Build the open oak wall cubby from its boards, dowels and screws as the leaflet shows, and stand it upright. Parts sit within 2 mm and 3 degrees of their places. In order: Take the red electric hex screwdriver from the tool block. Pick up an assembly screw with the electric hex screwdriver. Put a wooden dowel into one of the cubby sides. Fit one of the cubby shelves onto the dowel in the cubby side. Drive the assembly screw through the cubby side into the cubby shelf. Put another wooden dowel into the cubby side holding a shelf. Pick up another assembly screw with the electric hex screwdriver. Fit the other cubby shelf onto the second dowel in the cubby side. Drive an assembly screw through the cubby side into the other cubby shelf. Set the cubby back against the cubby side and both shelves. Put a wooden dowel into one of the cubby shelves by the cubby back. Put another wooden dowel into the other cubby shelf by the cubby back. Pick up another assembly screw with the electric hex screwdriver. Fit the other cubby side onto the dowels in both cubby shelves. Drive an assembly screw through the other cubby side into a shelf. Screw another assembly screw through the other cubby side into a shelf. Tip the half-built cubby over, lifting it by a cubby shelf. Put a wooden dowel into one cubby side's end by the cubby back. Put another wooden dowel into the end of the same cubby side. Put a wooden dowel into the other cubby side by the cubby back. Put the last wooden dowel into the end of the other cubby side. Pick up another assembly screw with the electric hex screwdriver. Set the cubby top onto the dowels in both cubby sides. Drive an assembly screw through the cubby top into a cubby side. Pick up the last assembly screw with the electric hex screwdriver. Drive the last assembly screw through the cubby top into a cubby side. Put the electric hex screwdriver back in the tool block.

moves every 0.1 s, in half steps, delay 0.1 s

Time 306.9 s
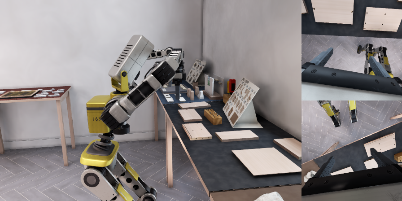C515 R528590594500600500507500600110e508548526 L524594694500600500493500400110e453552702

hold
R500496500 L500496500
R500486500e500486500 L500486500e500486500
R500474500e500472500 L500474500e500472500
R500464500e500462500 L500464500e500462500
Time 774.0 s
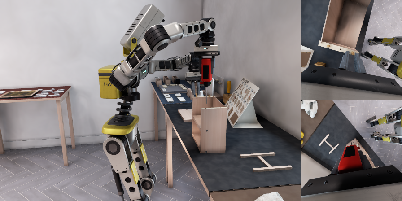C515 R560556562501600499408501539042e503512519 L559598633504595470401500488017e535563716

L500486500503500500500
L500476500507500501500
L500480497516500503500
L500492494524500502500
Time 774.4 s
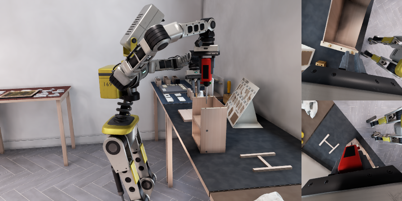C515 R560555562501600499408501539042e503512519 L559595633503597474401500488017e536562714

L501498496530500502500
Re498500499 L500498497530500502500e532474451
L500498497523500504500
L500498497516500503500e512476476
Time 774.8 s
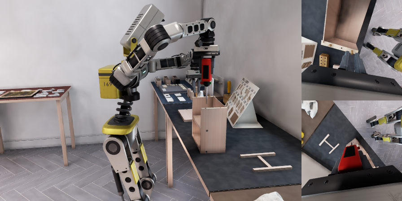C515 R560556562501600499408501539042e503512519 L559594632501600495401501489017e543557704

hold
hold
hold
L500500500500500500483
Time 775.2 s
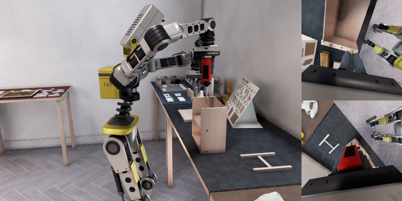C515 R560556562501600499408501539042e503512519 L559594632500600500401500489017e545554701

hold
hold
hold
L499506502
L499518502
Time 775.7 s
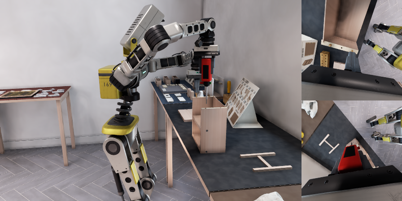C515 R560556562501600499408501539042e503512519 L559594632500600500401500489000e545554701

L500528500
L500530500
L500540500
L500546500
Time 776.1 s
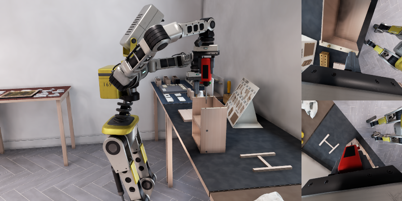C515 R560555562501600499408501539042e503512519 L559597632501600500401501489000e545556701

L500546500
hold
hold
hold
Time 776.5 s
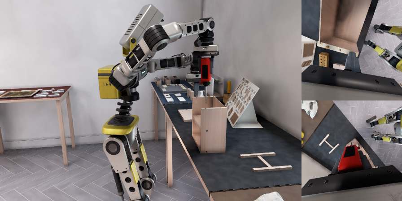C515 R559555562501600499408501539042e503512519 L559598631502600499401502489000e545557701

L502542501
L502546501
L502546501
hold
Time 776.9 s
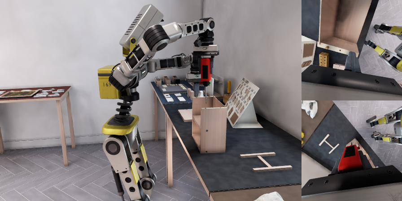C515 R559555562501600499408501539042e503512519 L559599631502600499401502489000e545557701

hold
L502508501502500501500
L500476500500500500500
L500458500
L497458500
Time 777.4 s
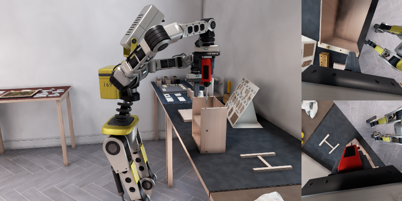C515 R560556561501600499408501539042e503512519 L559597631501600500401501489000e545556701

L500478500
L501494498
hold
hold
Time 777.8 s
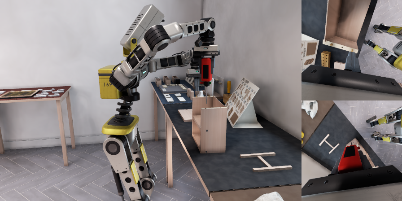C515 R560555562501600499408501539042e503512519 L559592631502600500401502489000e545554701

hold
L500500500
B504500500
B515500500
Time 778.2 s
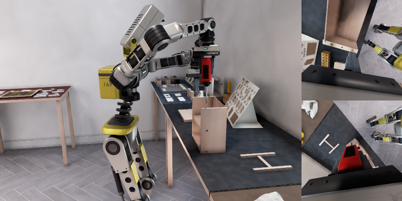C515 R560555562501600499408501539042e503512519 L559592631502600499401502489000e545554700

B525500500
B527500500
B517500500
hold
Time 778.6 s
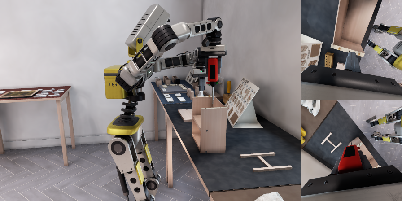C515 R569556560501600499408501539042e511512517 L568592630502600499401502489000e554554699

hold
hold
hold
hold
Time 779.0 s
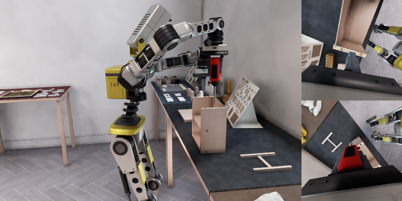C515 R569555560501600499408501539042e513512517 L569591630502600499401502489000e555554699

hold
L505506515
L517516533
L524528555500500503500
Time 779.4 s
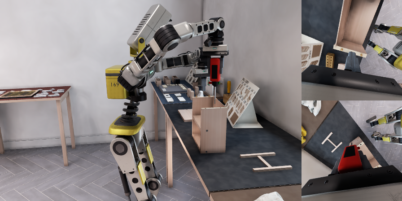C515 R570555560501600499408501539042e513512517 L569592631502600500401502489000e554554700

L530538573
L532544583
L531548587
L528550587502500501500
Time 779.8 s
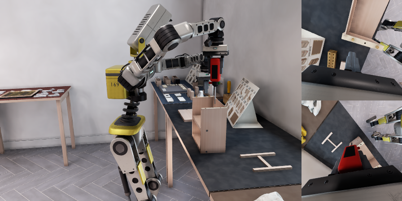C515 R570556560501600499408501539042e513512517 L576600646501600499401500489000e547559711

L526550589
L526550589
L526552589500498500522
L526552586e458504533
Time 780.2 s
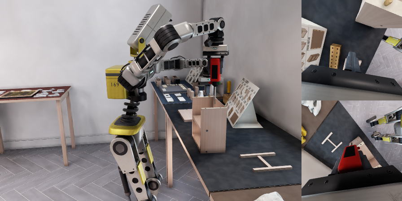C515 R570556560501600499408501539042e513512517 L582611665500600500401500489000e537563722

L523552586501500498500e464502527
L523554586e468506522
L523554586e476508516
L522556585e478506513
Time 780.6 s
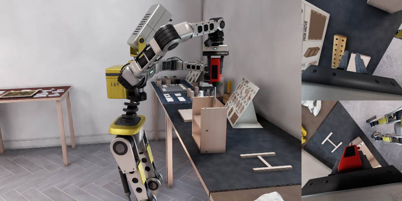C515 R570556560501600499408501539042e513512517 L588623685500600500401500488022e530564727

L522556585
L520556581
L520552572
L514542554
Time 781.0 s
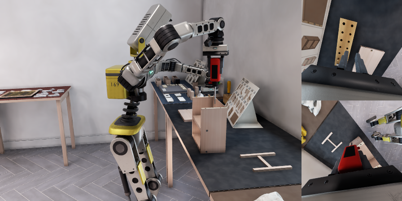C515 R570555560501600499408501539042e513512517 L592636703500600500401500488022e527566729

L510530535
L504516517
L502504504
hold
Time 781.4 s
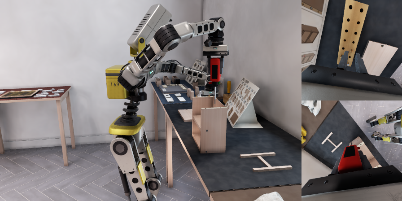C515 R570556560501600499408501539042e513512517 L595643712500600500401500488022e527568728

hold
hold
L500514500
L501526498
L501530498
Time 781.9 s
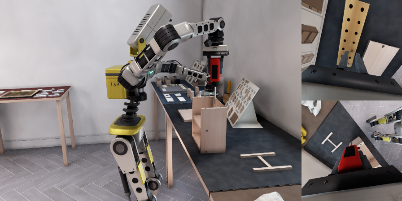C515 R570556560501600499408501539042e513512517 L595645712500600500401500488022e527569728

L500526500498500499500
L499516502
hold
hold
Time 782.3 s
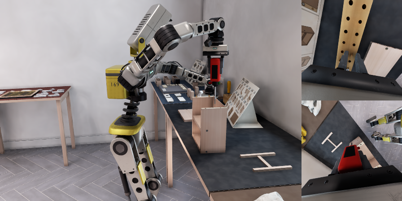C515 R570556560501600499408501539042e513512517 L595649712500600500401500488022e528571727

L500498500500500500478
hold
L500500500
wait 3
R496498483 L500482500
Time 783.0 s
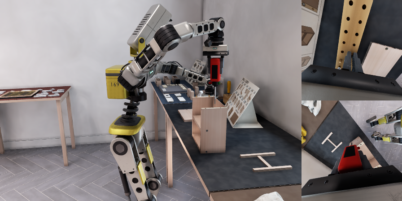C515 R570556560501600499408501539042e513512517 L595649712500600500401500488006e528571727

R493498465 L500462497500502500500
R489498443 L495446485500510500500
R488498431 L489440472500520500500
R490498438 L486434459500528500500
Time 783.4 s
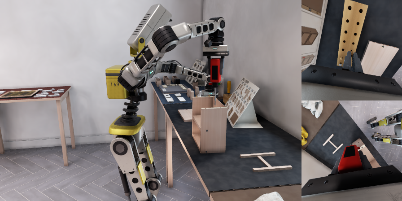C515 R569556553501600499408501539042e510513512 L595642711500600500400500491006e527568729

R493498457 L482430447500534503500
R495496478 L483430440500536503500
L484434436500536500500e507482498
L485436432500536500500e514482493
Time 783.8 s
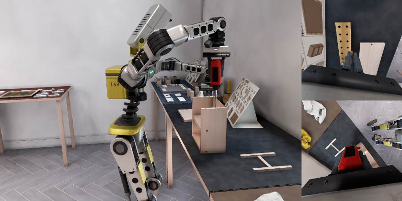C515 R567556543501600500408501539042e506516507 L591627700500600500401500516006e526565730

L485438429499536502500e520486489
L486440424499536502500
L487442423500536500500
L487442420500536500500
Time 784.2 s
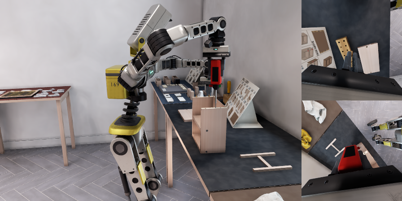C515 R567555543501600499408501539042e506515507 L588613684500600500410500543006e530562727

L487446417499536502500
L488448413499536502500
L489450411500536500500
L489454411500536500500e549478447
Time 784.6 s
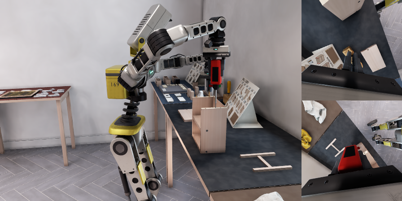C515 R567555543501600499408501539042e506515507 L585600665500600500425500566006e540559720

L489456409499536502500e548474441
L490460407499536502500e544470440
L492462406498536499500e541464435
L491466403498536499500e538462425
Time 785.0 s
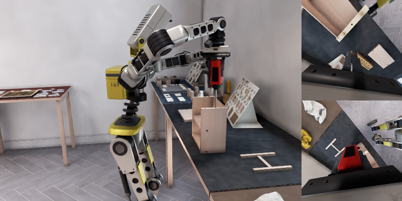C515 R567555543501600499408501539042e506516507 L582591645499600500446499584006e550554707

L491470403500536500500e531458424
R500498500 L494474403500536500500e527462420
L494478403498536499500e525474413
L494484403497536500500e520486412
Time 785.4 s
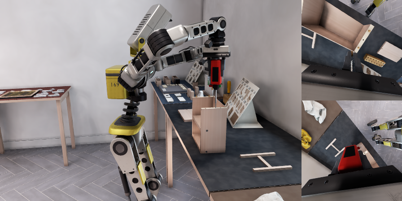C515 R567555543501600499408501539042e506516507 L581584623499600500472499596006e558545689

L497488402497534500500e516490408
L497496402500534500500e509496410
L497504405498536499500e505500409
L499514406498536499500e498500411
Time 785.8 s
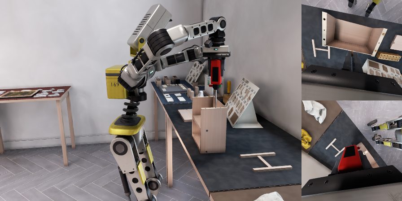C515 R567555543501600499408501539042e506515507 L580581601499600500499500600006e561542669

L502522412498536499500
L503534420498534499500
L505544430500532500500
L503542450500524500500
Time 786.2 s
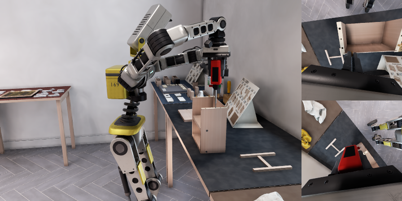C515 R567555543501600499408501539042e506516507 L580586582499600500526500596006e560544650

L503532469498516499500
L503518487498508499500
L501506498
hold
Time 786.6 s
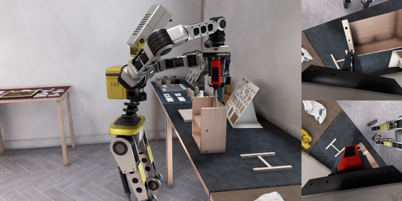C515 R567555543501600499408501539042e506516507 L581593574499600500539500592006e558548641

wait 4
R497498500
hold
hold
hold
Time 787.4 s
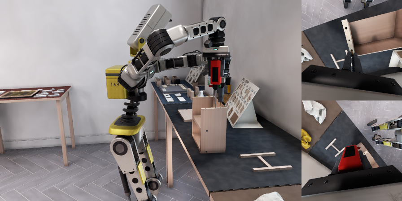C515 R567556543501600499408501539042e505516507 L581593574499600500539500592006e558548642

L498510499
L497520500
L499524502
L502522501
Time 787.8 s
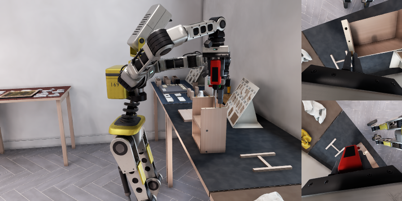C515 R567555543501600499408501539042e505516507 L580596574499600500539500592006e558549642

L499514502
hold
hold
L499504502
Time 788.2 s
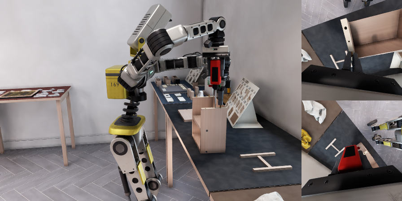C515 R567555543501600499408501539042e505516507 L580597574500600500539500592006e559550642

L500500500502502501511
L500498500
L500498500500500500500
hold
L500498500
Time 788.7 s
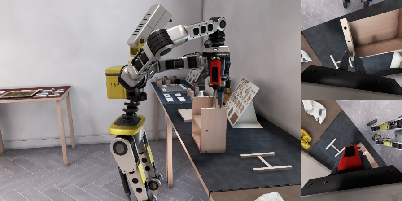C515 R567556543501600499408501539042e505516507 L581597574499600500540500592017e559550642

L500492500
L497484500
L497482500
L500486500
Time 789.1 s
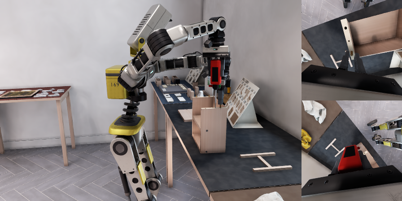C515 R567555543501600499408501539042e505516507 L580596574499600500540500592017e558550642

L500492500
L500498500
L500500500500500497500
L500500500500500497483
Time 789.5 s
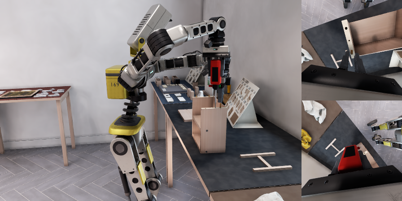C515 R567555543501600499408501539042e505516507 L580594574499600500540500592017e558549642

L500500500500500500500
hold
hold
L499502502
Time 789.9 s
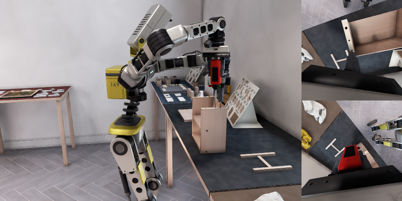C515 R567556543501600499408501539042e505516507 L580594574500600500540500592000e558549642

L499512502
L502522501
L500528500e502508504
L501534498
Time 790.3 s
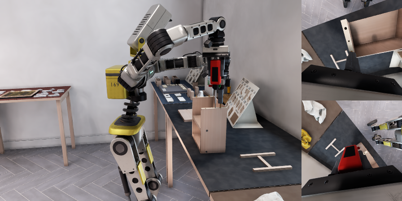C515 R566555543501600499408501539042e505516507 L580596574500600500540500592000e559550642

L500542500
L500548500
L500544500
hold
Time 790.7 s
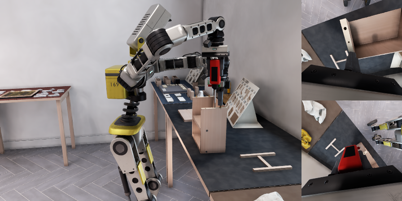C515 R566555543501600499408501539042e505516507 L580598574501600499540500592000e559551643

hold
L498544499
L500548500
L500548500
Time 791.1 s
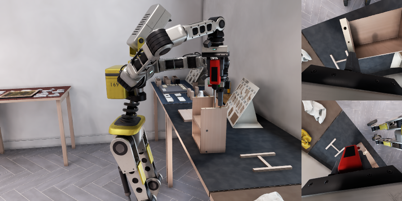C515 R566555543501600499408501539042e505516507 L580599574502600499540500592000e559551643

hold
hold
hold
hold
hold
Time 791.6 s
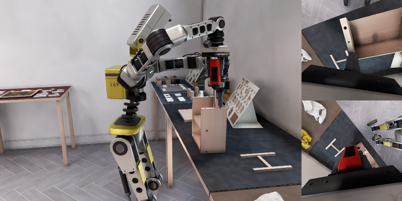C515 R566555543501600499408501539042e505516507 L580599574502600499540500592000e559551643

hold
L500504500502500501500
L500466503500498500500
L506436524497486500500
L510426553497472500500e507458551
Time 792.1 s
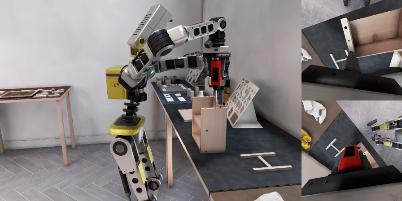C515 R567556542501600500408501539042e505516507 L581594574502600499538500593000e559550643

L514444578500462500500
L520466594502454501500
L523486599499452502500
L522498603499452502500
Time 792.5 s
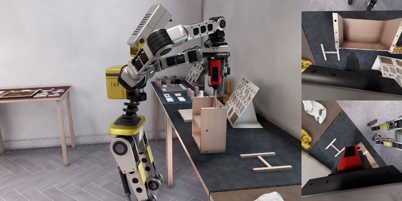C515 R567555543501600499408501539042e505516507 L585584592502600499507501600000e561544658

L522510603500454503500e496504594
L522518600502456501500
L520526599502458501500
L520534599502460501500
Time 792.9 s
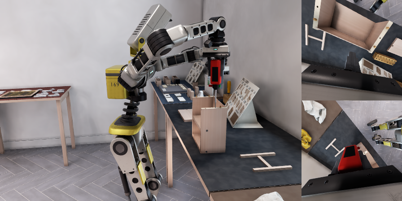C515 R567555543501600499408501539042e505515507 L589586615502600499473502596000e561545678

L520538599500460500500
L520542596500462500500
L520544594502464501500e471518567
L517546594502464501500e469514560
